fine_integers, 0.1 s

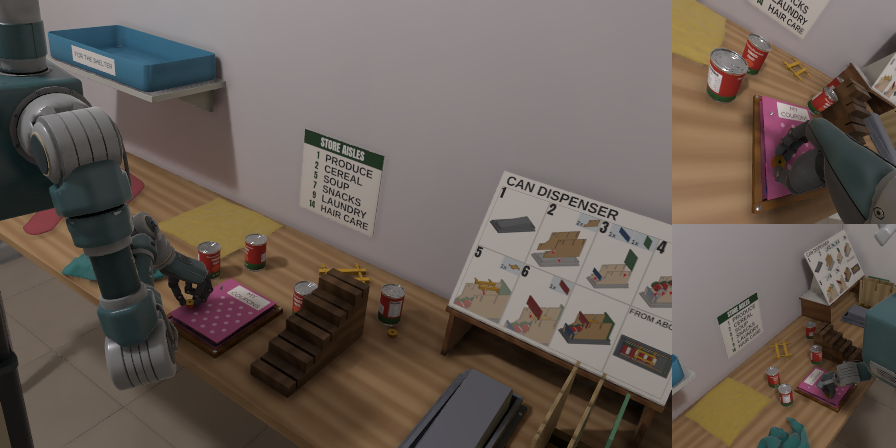R 324 0 51, 0 2 -100, 94 -33 -1, 14, tips 14 34 124, 23 63 125, 6 63 125, -10 42 56, -22 42 51. Base. Camera -227 -974 861, 63 62 -47, 73 -68 10
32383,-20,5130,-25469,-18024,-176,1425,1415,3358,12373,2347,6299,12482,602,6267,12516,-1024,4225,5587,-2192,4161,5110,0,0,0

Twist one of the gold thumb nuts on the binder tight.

32347,179,5074,-28855,-12177,-2,120,1404,3685,12332,2343,6144,12483,545,6065,12464,-1029,4281,5571,-2190,4107,5162,-1,-2,0
